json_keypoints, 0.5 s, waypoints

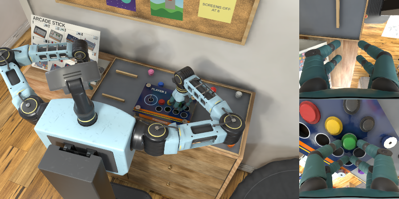R 412 -272 90, 0 0 -100, 65 -76 0, 28, tips 19 -21 131, 19 23 131, -19 8 126, -19 -7 126. L 384 178 161, 0 0 -100, -100 0 0, 34, tips 18 25 131, 19 -25 131, -19 -25 131, -19 25 131. Base. Camera -392 -354 1227, 57 17 -81, 26 -96 -1
{"right": {"points": [412.1, -272.6, 209.6, 396.3, -254.1, 89.6, 427.3, -290.6, 89.5], "thumb": [18.7, -21.4, 130.9], "index": [18.6, 22.7, 131.1], "middle": [-18.6, 7.7, 126.4], "ring": [-18.6, -7.3, 126.3]}, "left": {"points": [384.0, 178.0, 280.7, 356.9, 177.9, 160.7, 411.0, 177.9, 160.7], "thumb": [18.2, 25.4, 131.4], "index": [18.6, -24.9, 131.3], "middle": [-18.6, -24.9, 131.0], "ring": [-18.6, 24.6, 130.8]}, "base": [0.0, 0.0, 0.000]}

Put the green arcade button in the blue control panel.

{"right": {"points": [412.2, -272.4, 209.8, 391.2, -247.9, 89.9, 432.5, -296.4, 89.7], "thumb": [18.7, -30.3, 131.1], "index": [18.6, 31.8, 131.3], "middle": [-18.6, 22.6, 129.4], "ring": [-18.6, -22.2, 129.3]}, "left": {"points": [383.9, 178.2, 280.7, 356.9, 177.9, 160.7, 410.9, 178.0, 160.7], "middle": [-18.6, -25.0, 131.0], "ring": [-18.6, 24.7, 130.8]}, "base": [0.0, -0.1, 0.000]}
